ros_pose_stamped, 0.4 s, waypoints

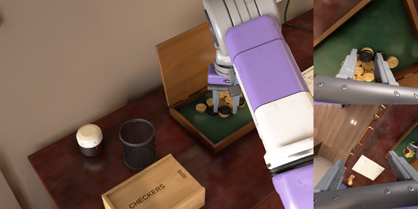R 429 31 326, 0 0 -100, 0 100 0, 94. L 538 303 35, 0 0 -100, 0 100 0, 38. Camera -208 317 743, 71 16 -68, 16 -98 -6
right_pose: {position: {x: 0.4286, y: 0.0313, z: 0.3259}, orientation: {x: 0.000, y: -1.000, z: 0.000, w: 0.000}}
right_gripper: {position: 0.0940}
left_pose: {position: {x: 0.5378, y: 0.3032, z: 0.0346}, orientation: {x: 0.000, y: 1.000, z: -0.001, w: 0.001}}
left_gripper: {position: 0.0377}

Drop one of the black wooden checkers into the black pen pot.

right_pose: {position: {x: 0.4284, y: 0.0311, z: 0.3261}, orientation: {x: 0.000, y: -1.000, z: 0.000, w: 0.000}}
left_pose: {position: {x: 0.5378, y: 0.3032, z: 0.0316}, orientation: {x: 0.000, y: 1.000, z: -0.001, w: 0.002}}
left_gripper: {position: 0.0177}
